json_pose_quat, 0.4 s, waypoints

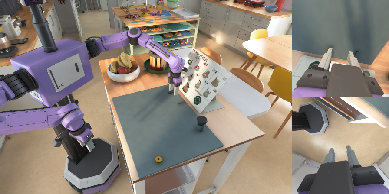R 441 -213 1033, 0 8 -100, 100 0 0, 38. L 602 396 1002, 0 1 -100, -82 57 0, 49. Base. Camera 899 -448 1674, -40 66 -64, 86 51 -1
{"right": {"position": [0.441, -0.213, 1.033], "rotation": [0.027, -0.708, -0.706, -0.029], "gripper": 0.038}, "left": {"position": [0.602, 0.396, 1.002], "rotation": [0.001, -0.461, 0.887, 0.003], "gripper": 0.049}, "base": [0.000, 0.000, 0.000]}

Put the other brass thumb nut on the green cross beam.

{"base": [0.000, 0.000, -0.024]}
